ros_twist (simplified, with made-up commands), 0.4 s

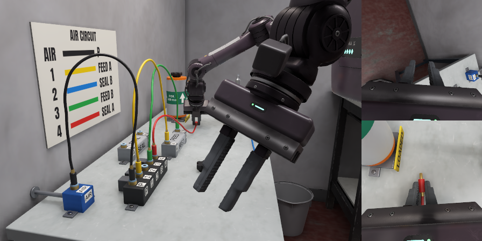R 364 -720 15, -8 -53 -85, -99 14 0, 12. L 468 232 191, 51 13 -85, 69 -65 32, 27. Base. Camera 532 528 356, -7 -96 -26, -100 8 -1

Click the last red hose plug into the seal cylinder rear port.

right_twist: {linear: {x: 0.013, y: 0.009, z: 0.026}, angular: {x: 0.04, y: -0.06, z: 0.00}}
right_gripper: {position: 0.000}
left_twist: {linear: {x: 0.001, y: -0.002, z: 0.000}, angular: {x: 0.00, y: 0.00, z: 0.00}}
left_gripper: {position: 0.027}
cmd_vel: {linear: {x: 0.000, y: 0.000}, angular: {z: 0.000}}
